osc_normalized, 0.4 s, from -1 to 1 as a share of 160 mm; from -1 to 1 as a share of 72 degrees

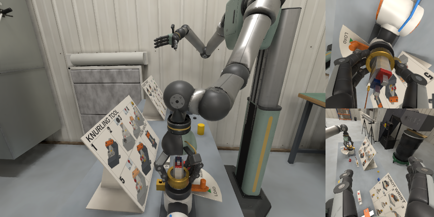R 506 -120 505, 42 83 -37, 91 -37 21, 126, tips 0 -75 145, 23 74 147, 0 74 147, -23 74 147. L 407 636 139, 0 -1 -100, 93 37 0, 58, tips 0 39 145, 23 -31 147, 0 -36 146, -23 -27 146. Base. Camera 405 993 475, 11 -93 -35, -99 -11 -3

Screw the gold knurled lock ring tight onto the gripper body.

[0.000, 0.000, 0.000, 0.000, 0.000, 0.000, -1.00, 0.000, 0.000, 0.000, 0.000, 0.000, 0.000, 0.000, 0.000, 0.000, 0.000, 0.000, 0.000, -0.003, 0.001, -0.002, 0.003, -0.002, -0.319, 0.32, 0.000, 0.000, 0.000, 0.000, 0.000, 0.000, 0.000, 0.000, 0.000, 0.000, 0.000, 0.000, 0.000, 0.000, 0.000]
